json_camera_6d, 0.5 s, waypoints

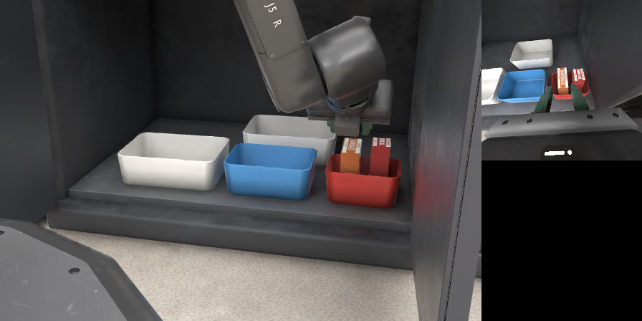R 166 -53 890, 19 29 94, 97 7 -22, 36. Camera 487, -1 -93 -36
{"arm": {"position": [0.166, -0.053, 0.890], "rotation": [0.132, -0.954, 0.271, 0.973, 0.073, -0.218], "gripper": 0.036}}

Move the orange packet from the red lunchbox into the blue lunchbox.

{"arm": {"position": [0.183, -0.005, 0.966], "rotation": [0.134, -0.953, 0.271, 0.973, 0.075, -0.219], "gripper": 0.036}}
